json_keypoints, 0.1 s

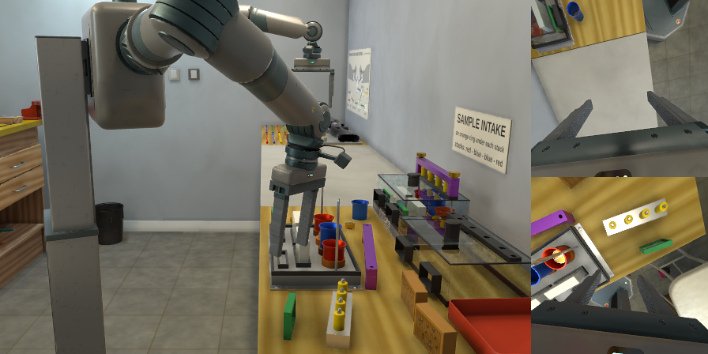R 276 -512 121, -10 7 -99, -88 -48 5, 83. L 749 275 327, 0 0 -100, -89 46 0, 128. Base. Camera -164 -1388 483, 39 89 -22, 92 -40 0
{"right": {"points": [287.6, -520.5, 239.9, 320.9, -487.3, 118.0, 230.3, -536.4, 123.6]}, "left": {"points": [749.2, 274.6, 447.4, 683.5, 308.3, 327.4, 815.2, 240.8, 327.5]}, "base": [0.0, 0.0, 0.000]}

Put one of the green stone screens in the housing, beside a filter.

{"right": {"points": [253.5, -599.6, 219.8, 270.9, -549.9, 100.3, 202.6, -627.3, 102.7]}, "left": {"points": [749.0, 274.4, 447.6, 683.3, 308.1, 327.5, 814.9, 240.6, 327.7]}}
